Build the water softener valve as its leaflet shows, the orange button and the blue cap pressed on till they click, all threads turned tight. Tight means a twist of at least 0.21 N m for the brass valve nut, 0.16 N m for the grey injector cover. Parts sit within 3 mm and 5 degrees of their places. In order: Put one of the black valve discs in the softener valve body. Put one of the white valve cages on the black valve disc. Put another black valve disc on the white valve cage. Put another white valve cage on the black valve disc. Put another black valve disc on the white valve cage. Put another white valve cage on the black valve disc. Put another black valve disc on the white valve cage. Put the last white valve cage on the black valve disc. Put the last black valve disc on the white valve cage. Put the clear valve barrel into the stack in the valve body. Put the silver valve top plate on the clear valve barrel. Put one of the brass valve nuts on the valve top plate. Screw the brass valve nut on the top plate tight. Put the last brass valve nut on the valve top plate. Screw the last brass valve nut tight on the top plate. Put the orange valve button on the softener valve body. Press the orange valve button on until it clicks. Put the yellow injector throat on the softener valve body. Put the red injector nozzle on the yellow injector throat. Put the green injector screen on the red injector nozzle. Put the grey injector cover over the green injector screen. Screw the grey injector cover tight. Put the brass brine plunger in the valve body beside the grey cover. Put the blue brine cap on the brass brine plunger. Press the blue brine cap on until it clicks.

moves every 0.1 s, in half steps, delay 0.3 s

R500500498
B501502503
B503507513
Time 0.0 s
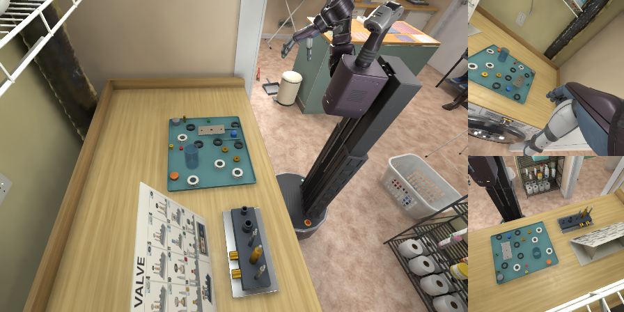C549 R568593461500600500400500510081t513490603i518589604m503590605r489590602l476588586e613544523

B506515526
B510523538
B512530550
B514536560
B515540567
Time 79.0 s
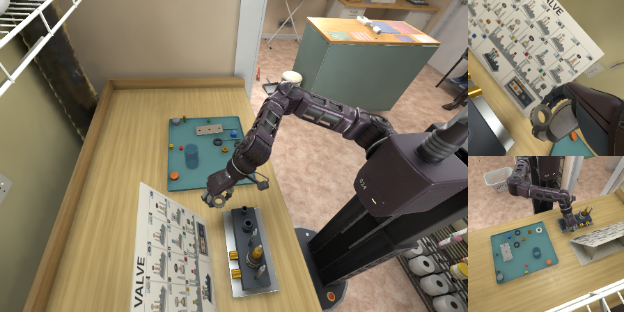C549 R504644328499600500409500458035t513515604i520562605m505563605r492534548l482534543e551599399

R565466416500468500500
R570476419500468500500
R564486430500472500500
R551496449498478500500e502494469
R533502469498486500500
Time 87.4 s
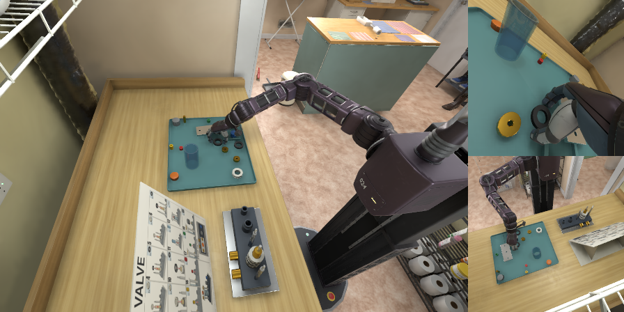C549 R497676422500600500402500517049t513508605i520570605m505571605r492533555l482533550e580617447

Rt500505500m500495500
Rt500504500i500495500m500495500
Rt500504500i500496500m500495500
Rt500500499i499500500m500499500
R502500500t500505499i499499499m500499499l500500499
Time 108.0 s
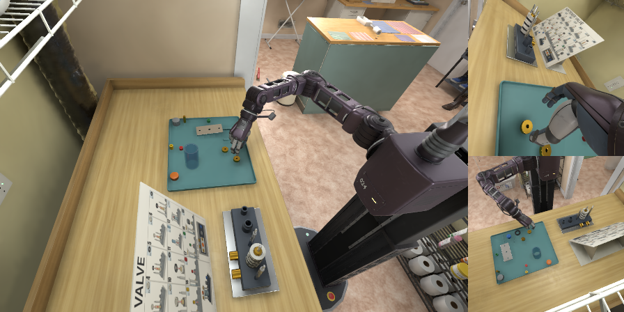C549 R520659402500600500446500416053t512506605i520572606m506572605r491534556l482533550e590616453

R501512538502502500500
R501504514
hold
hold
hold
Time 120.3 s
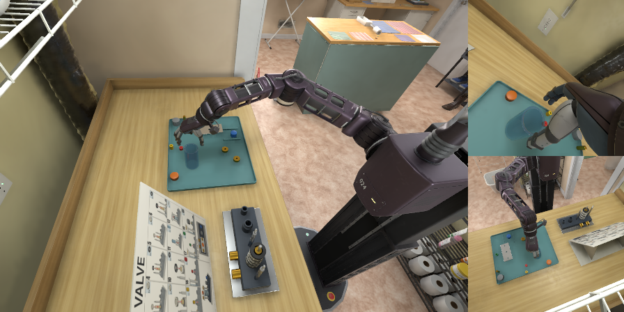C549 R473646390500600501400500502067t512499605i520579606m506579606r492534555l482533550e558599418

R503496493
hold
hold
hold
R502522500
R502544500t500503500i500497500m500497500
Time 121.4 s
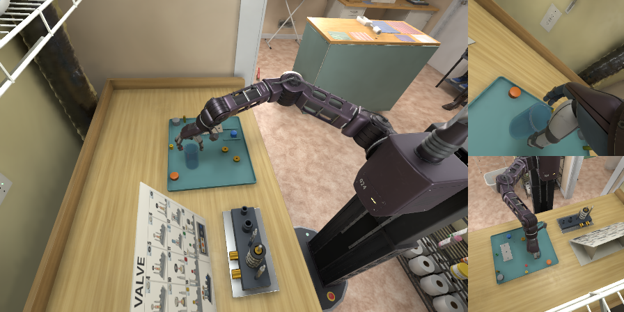C549 R472655389500600501400500502063t513502605i520578606m505577606r492534555l482533550e557603418

Rt500503500i500496500m500496500
Rt500510500i500489500m500490501
Rt500508500i500490500m500495501
Rt500502500i500496500m500495500
Ri500500499m500499499
Rt501507500i499498500m500496499r500500499l501500499
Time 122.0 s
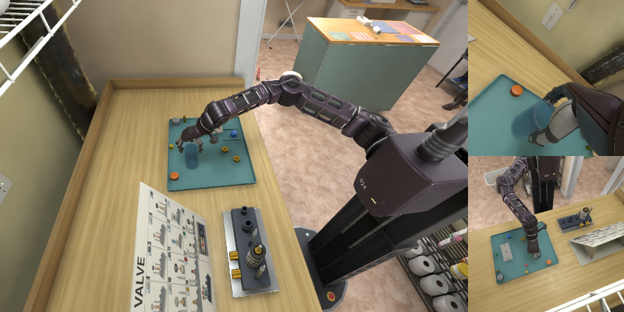C549 R473656389500600501400500502050t513507605i520570606m505571606r492534555l482533550e557604418

Rt501514499i499495500m500494499r500500498l501500498
Rt501515499i499494500m500493499
Rt500515498i500492499m500492498r500500498l500500498
Rm500491498r500500498l500500498
Rr500500498
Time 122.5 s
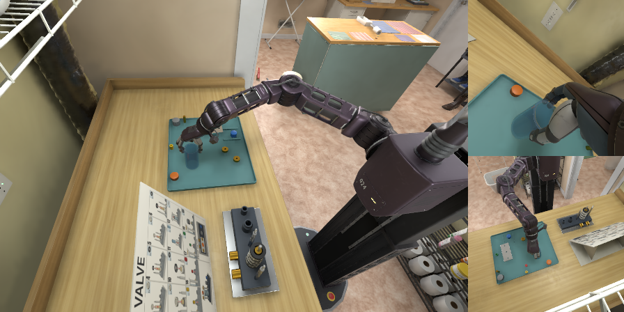C549 R473656389500600501400500502048t513508605i520569606m505570605r492534554l482533549e557604418

Rt501515498r500500498l501500498
hold
R504494497m500492499r500500498l500500498
R510482488500496500500
R517466472500490500500
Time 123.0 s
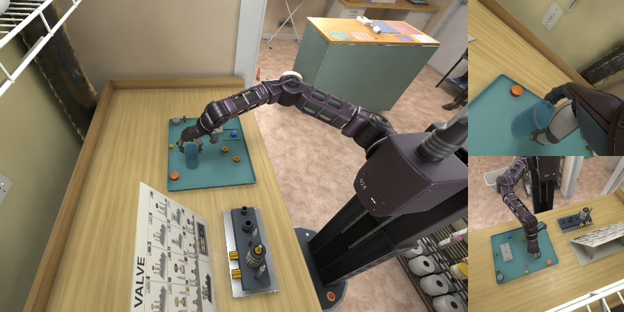C549 R473656389500600501400500502048t512508605i520568605m505569605r492534551l483533546e557604418

R530452447500480500500r500501498l500501499
R543444426500472500500e508464500
R550440413500468500500
R551440408500466500500
R554442410500468498500
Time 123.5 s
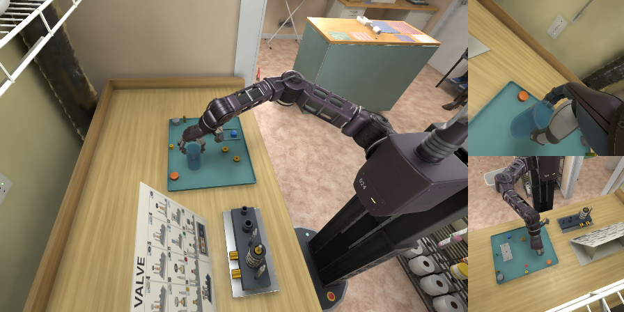C549 R478648380500600500401500490048t513508605i520568605m505569605r492535548l482534544e558599419

R554442410500470498500r499501499l500501499
R554444410498472500500e499468476
R553442408498474500500e500464469
R556446410500478500500
R558448409500480500500
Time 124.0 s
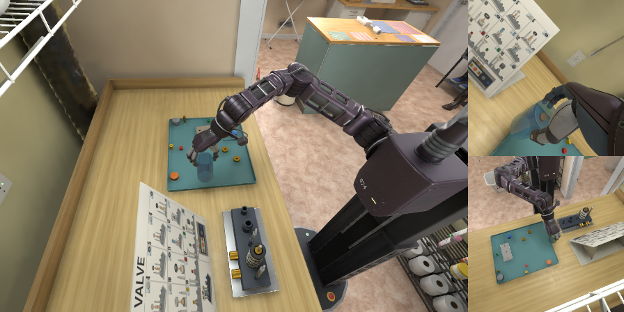C549 R491633356500600500407500462048t513508605i520568605m505569605r491536547l482535543e559591415

R557448407500482500500
R560452409500484498500
R560456409500488500500e504464446
R563462406500490500500e507462442
R565468404500492500500e506468436
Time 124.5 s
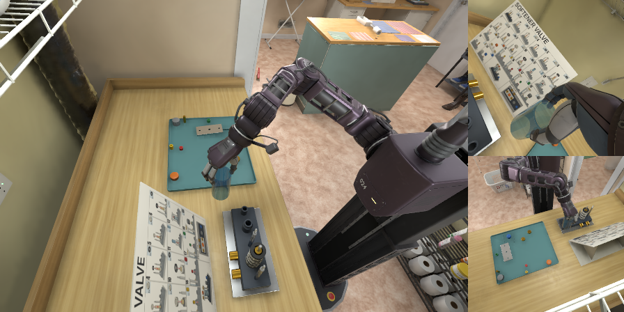C549 R505620333500600500415500447048t513508605i520568605m505569605r491536547l482535543e558583404

R566476401500492500500e505476434
R565486404e509478431
R562496408500496500500e511482431
R550500425e509488441
R536502446498498500500e506494458
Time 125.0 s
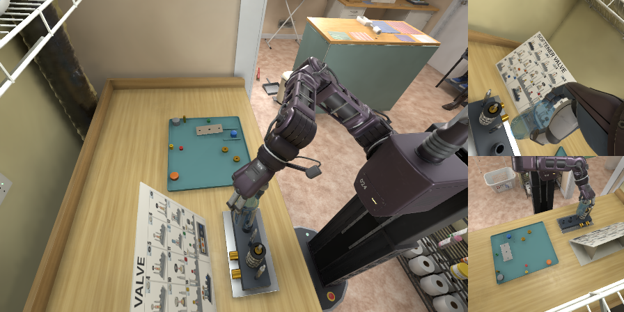C549 R520613308500600501419500441048t513508605i520568605m505569605r491536547l482535543e560574387

R519504472
hold
hold
hold
hold
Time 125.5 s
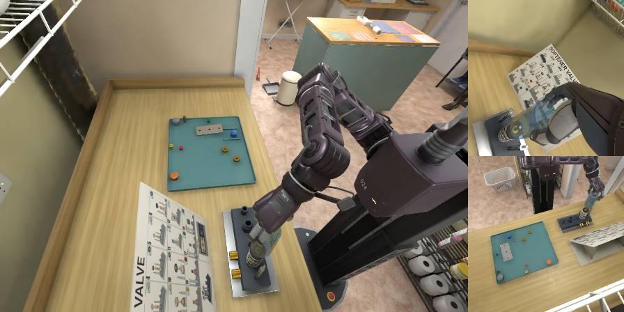C549 R528614296500600500420500440048t513508605i520568605m505569605r491536547l482535543e561573377

hold
hold
hold
R502500502
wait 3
R504524499
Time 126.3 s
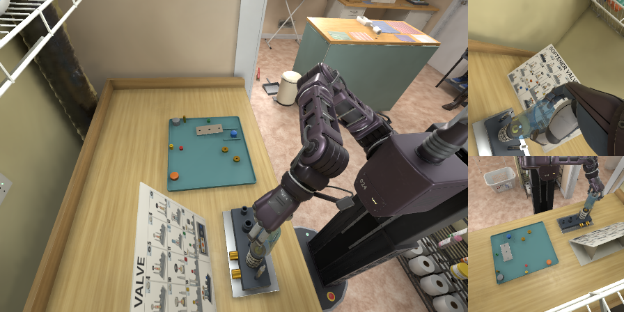C549 R528614297500600500420500440048t513508605i520568605m505569605r491536547l482535543e561573378

R504548501
R502556502
R502548500
R504556497
R504570499e487524496
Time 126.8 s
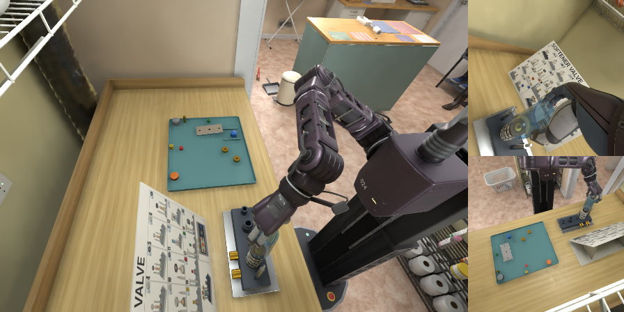C549 R528622297500600500420500440048t513508605i520568605m505569605r491536547l482535543e559576378

R502584500e487528494
R502588500t502515498i499493499e484534493
R504574499e484534493
R504550499e490522492
R504526499
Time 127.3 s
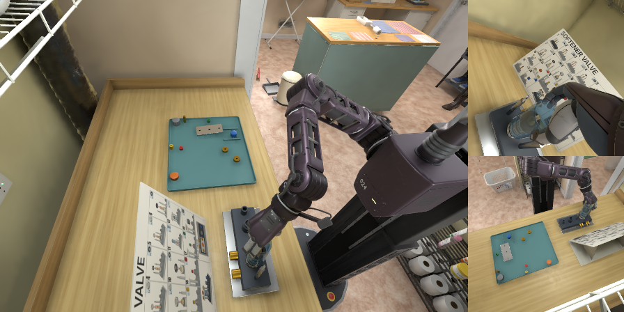C549 R528640297500600500420500440048t513508605i520568605m505569605r491536547l482535543e555583378

hold
R502498500
hold
hold
Rt500512499i499495500m500494499
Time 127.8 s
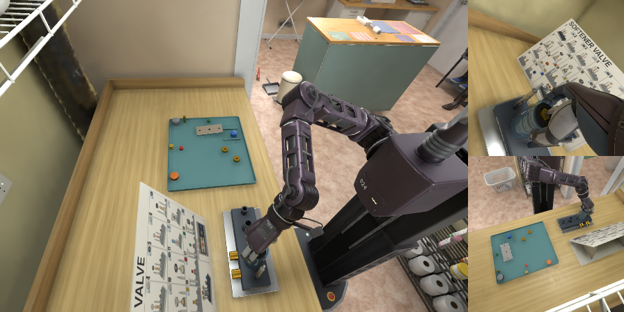C549 R528647297500600500420500440048t514508604i520568605m505569605r491536547l482535543e554586377

Rt500504500i500498500m500498500
Rt500499500i500501500m500501500
Rt500497500i500503500m500503500
Rt500495500i500505500m500505500
Rt499492500i500509500m500509500r500500503l501498502
Rt499494500i500507500m500507500r500499503l500499502
Rt499497500r500498506l500498505
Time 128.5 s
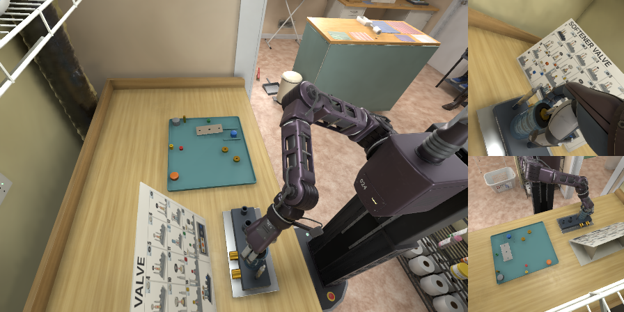C549 R528647297500600500420500440054t514505604i520572605m505572605r491536547l482535543e554586377

Rr500499503l500499503
Rt500501500r500500503
R504492497r500500502l501500501
R504464497l501500502
R502432500r500500502
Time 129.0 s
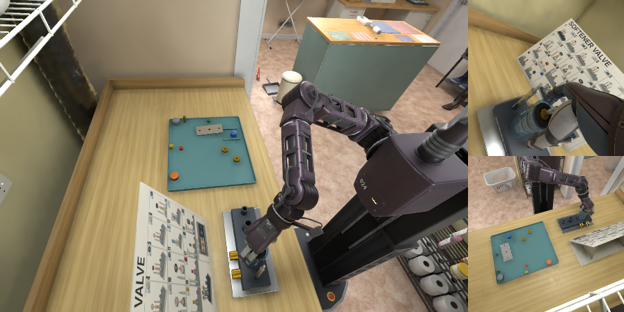C549 R528647297500600500420500440066t513500604i520578605m505578605r491534552l482533547e554586377

R500414508500504500500
R496414519502510500500t500499500i500501500m500501500r500500501l500500501
R486428543502514500500l500500501e519462533
R475448570502518500500e514470552
R467468592502520500500e512484569
